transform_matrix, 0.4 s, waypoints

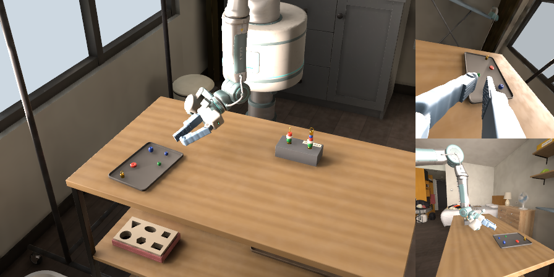R 675 75 73, 84 -36 -42, -34 -93 12, 16. Base. Camera 1719 968 989, -67 -49 -56, -58 82 -3
matrix: 0.434 -0.337 0.836 0.675 -0.041 -0.934 -0.356 0.075 0.900 0.120 -0.419 0.073; gripper: 0.016
base: 0.000 0.000 0.000

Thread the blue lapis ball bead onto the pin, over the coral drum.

matrix: 0.431 -0.394 0.812 0.704 -0.068 -0.911 -0.406 0.031 0.900 0.120 -0.420 0.054
